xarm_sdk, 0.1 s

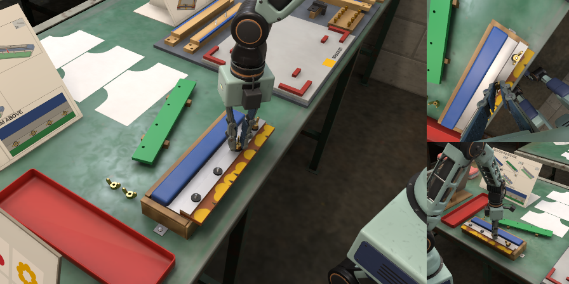R 426 97 912, -1 0 -100, -44 -90 1, 14. Base. Camera 12 571 1520, 51 -49 -70, -65 -75 5
arm.set_servo_cartesian([426.2, 96.6, 912.5, 179.6, 0.5, -26.1])
arm.set_gripper_position(86)
base.move(0.0, 0.0, 0.0)

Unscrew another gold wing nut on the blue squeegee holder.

arm.set_servo_cartesian([426.2, 96.7, 913.4, 180.1, 0.4, 2.5])
arm.set_gripper_position(1)
base.move(0.0, 0.1, 0.0)
